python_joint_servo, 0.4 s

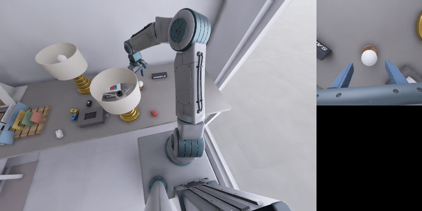R joints 11 36 39 96 -26 58 -7, 566 148 118, 0 0 -100, -69 73 0, 69. Torso joints 481. Base. Head -12 59. Camera -10 136 657, 51 -11 -85, -21 -98 0
arm.servo_j([0.200, 0.628, 0.686, 1.679, -0.458, 1.007, -0.113])
arm.gripper.move(0.069)
torso.move(0.481)
base.move(0.000, 0.000, 0.000)
head.move(-0.216, 1.024)

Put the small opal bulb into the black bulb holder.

arm.servo_j([0.192, 0.639, 0.677, 1.681, -0.466, 0.993, -0.103])
head.move(-0.218, 1.021)
